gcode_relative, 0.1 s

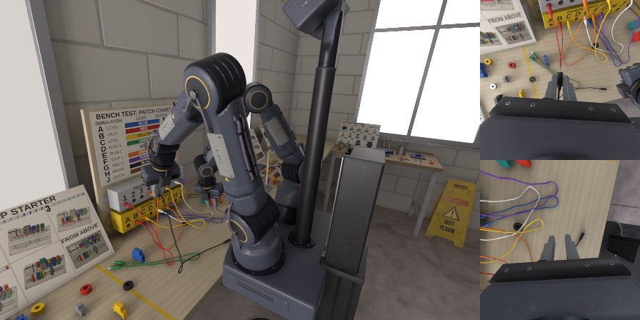R 377 -51 165, 8 -35 -93, -98 -22 0, 20. L 436 183 302, 38 -13 -91, -32 -95 1, 11. Base. Camera -167 678 679, 47 -82 -32, -86 -51 4

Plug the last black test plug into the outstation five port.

T1 G91 G1 X-12.3 Y6.1 Z-4.2 A0.1 B0.0 C-4.0 S19.7
T2 G91 G1 X0.0 Y1.4 Z-0.1 A0.0 B-0.2 C0.4 S0.0
